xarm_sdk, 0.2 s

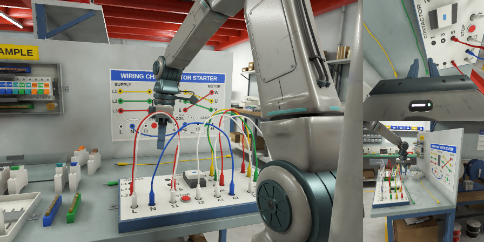R 496 49 125, 2 9 -100, -94 34 1, 24. Base. Camera -118 289 292, 88 -45 -14, -45 -89 2
arm.set_servo_cartesian([496.2, 49.0, 124.5, 179.4, 5.2, -109.7])
arm.set_gripper_position(188)
base.move(0.0, 0.0, 0.0)

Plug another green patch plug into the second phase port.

arm.set_servo_cartesian([507.7, 62.2, 119.9, 179.3, -3.1, -129.2])
